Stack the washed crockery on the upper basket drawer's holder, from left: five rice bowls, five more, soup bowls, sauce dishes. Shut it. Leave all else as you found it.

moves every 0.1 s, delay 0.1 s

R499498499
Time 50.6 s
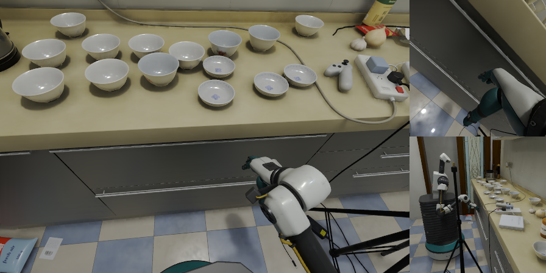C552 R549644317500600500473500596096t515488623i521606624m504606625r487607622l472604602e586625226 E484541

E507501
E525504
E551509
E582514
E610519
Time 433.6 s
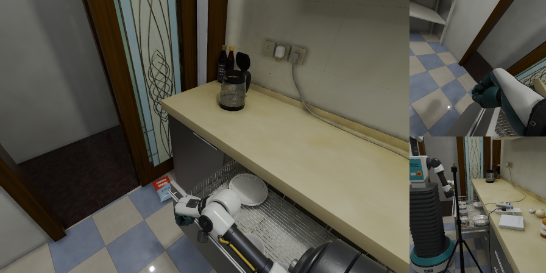C538 R486672342483598504410483540000t515542624i521552626m504550625r487551621l472553610e562636268 E462537

R520521457497488484500
R524519461497489484500t501503499
R528518464497489483500
R531516467497489483500
R534514470498490483500
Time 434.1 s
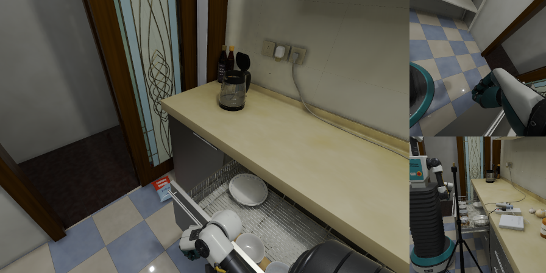C538 R500684319514599498403514520000t515542624i521551626m504550625r487551621l472553610e559637250 E462537

R537512472498490483500
R538510475498490484500
R537508479498490484500
R532507485499491486500
R524505490499493489500
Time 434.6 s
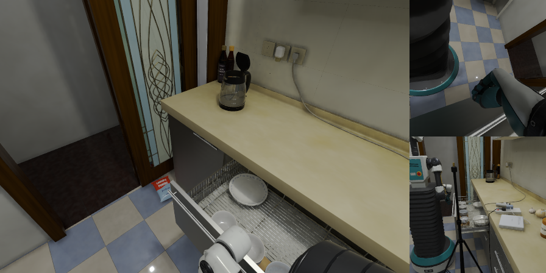C538 R520690306542591500409542502000t515542624i521551626m504550625r487551621l472553610e562634240 E462537

R514503494499496493500
R506501497500498496500
hold
hold
R499499501
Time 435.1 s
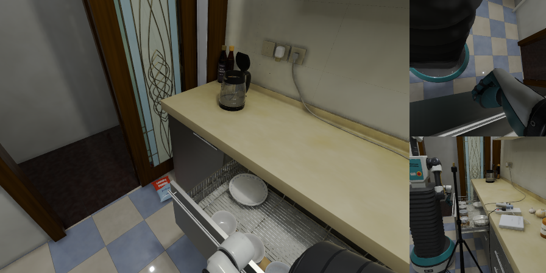C538 R526691303550587502413550497000t515542624i521551626m504550625r487551621l472553610e562633239 E462537

hold
hold
R503499505500500499500
R507499509
R509499510
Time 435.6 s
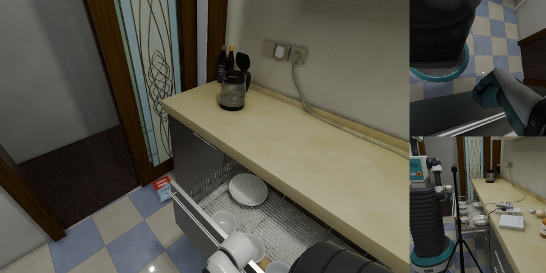C538 R527691304550587502413550497000t515542624i521551626m504550625r487551621l472553610e563633240 E462537

R509499509
R509499509499500499500
R510499510499500498500
R512499513500500497500
R517500517501500496500t499501499i500496498
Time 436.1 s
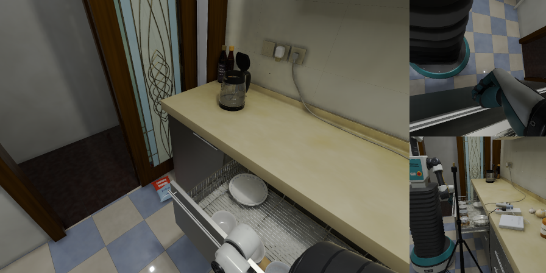C538 R532691309551586501414551496000t516543624i522553626m504550625r487551621l472553610e571632247 E462537

R520500521500500496500i500496498
R523500524500500495500
R526499526500500494500
R527499528500500494500i499496499
R527499528500499494500
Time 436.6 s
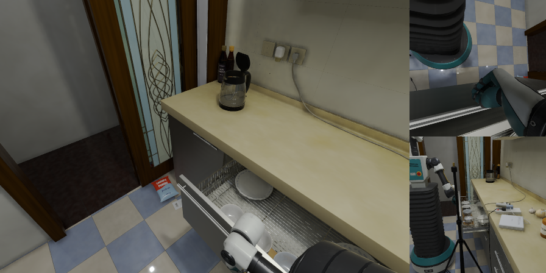C538 R543692319559581502419559497000t517543623i522553626m504550625r487551621l472553610e581628259 E462537

R527499528500499494500t498500499i499496499
R528499528500500494500
R528498529500500494500i499497499
R528498530500500493500
R528498529500499493500
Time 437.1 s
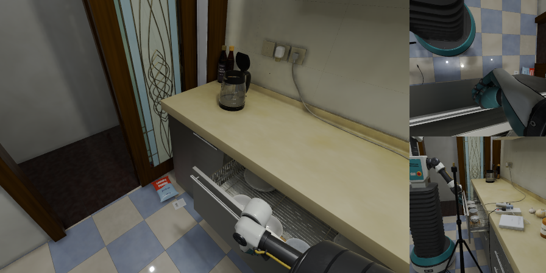C538 R559692333568573502427568497000t517543623i522553626m504550625r487551621l472553610e589620275 E462537

R527498529500499494500i500497499
R528498529500499494500
R528498529501500494500
R529499529501500493500
R528499529500499493500
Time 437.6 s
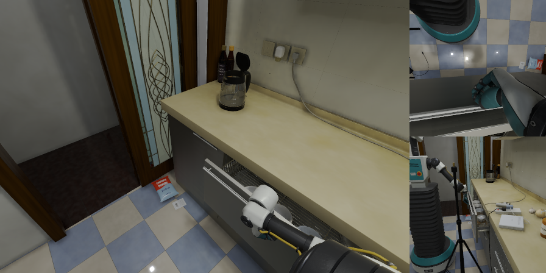C538 R572692346575566503434575498000t517543623i522553626m504549625r487551621l472553610e589618283 E462537

R528498528500499493500
R526498526500500494500t499511496i499491497m500497499
R524498523500500495500t501522490i498485494m500494497
R520498520500500495500t503527486i498483492m501493496
R517498517501499495500t503525487
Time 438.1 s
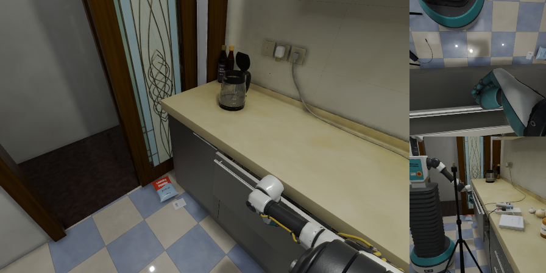C538 R587692359582557503443582497000t515546622i523551626m504548625r487552622l473553609e583618291 E462537

R514499514501499496500i499483492
R512498512500500497500m500493496
R510498509500500498500i503480492
R508498508501500498500t505524488
R506498506501500498500t504520490i502482493m500494497
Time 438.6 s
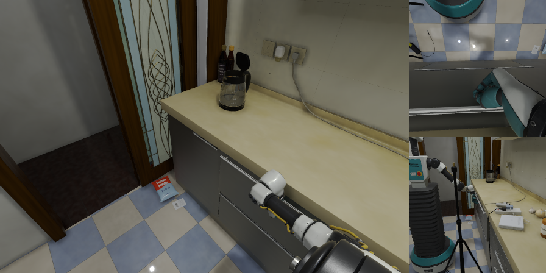C538 R594692365585553503447585497000t514547622i517554626m504549625r487552622l473553609e580619295 E462537

R505498505t502511494i499489495m500497498
R504498504500500499500t501502499i499494498m500499500
R503498503500500499500t500495501i500498500m500501501
hold
R500499499t500497500i500497499m500501500
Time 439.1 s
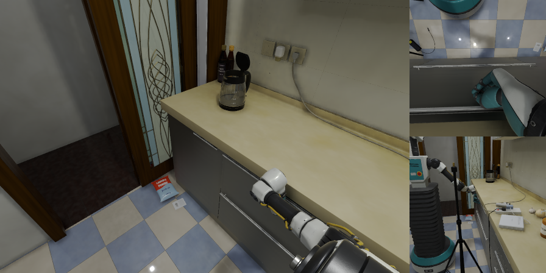C538 R596692368586551503449586498000t514546622i522553626m504549625r487551622l472553609e578619297 E462537

hold
hold
hold
R492498493i500502501
R484498486t500494501i502511503m500507501r500507501l499507501
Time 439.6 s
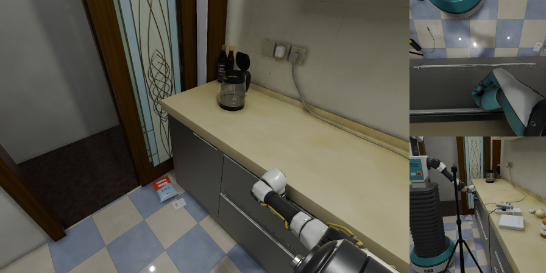C538 R597692368586551503450586498000t514541622i522550625m504550625r487551622l472553609e578619297 E462537

R477498479t500480501i501521502m500515501r500515501l498516501
R474497476t500472501i500528501m500524501r500526500l500525500
R470492472i499521498m500517499r501519499l500518500
R467486470i499512498m500514499l501511499
R466483470t501496500m500508499r500506500l501506499
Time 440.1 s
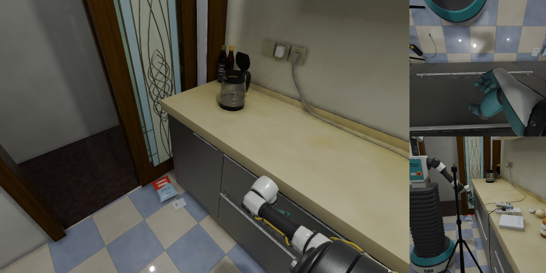C538 R583690356586551504449586498045t514515624i522579627m503573626r488575622l472577610e580622288 E462537

R468481472i499501499
R473482475t501500501
R477485479i500499500
R486491488t500501501i500499500
Rt500501500
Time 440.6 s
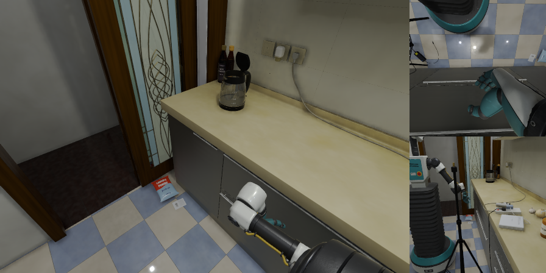C538 R569682343586551504449586498051t515513624i521580626m503580625r487580622l473582609e581625280 E462537

hold
hold
hold
hold
hold
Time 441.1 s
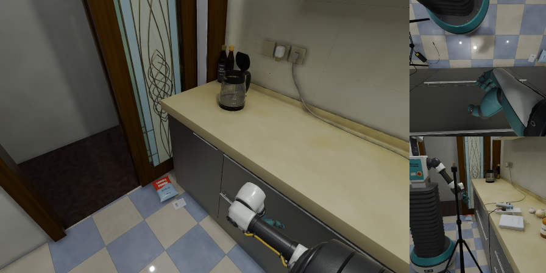C538 R569682343586551503449586498050t515514624i521579626m503580625r487580622l473582609e580625279 E462537

hold
hold
hold
hold
hold
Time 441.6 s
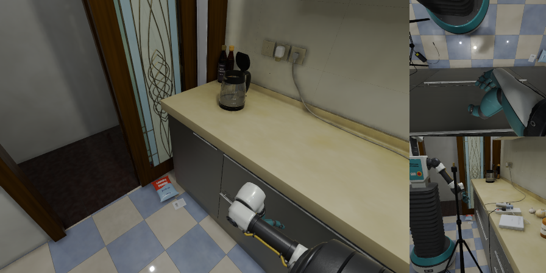C538 R569682343586551503449586498050t515514624i521579626m503580625r487580622l473582609e580625279 E462537

done
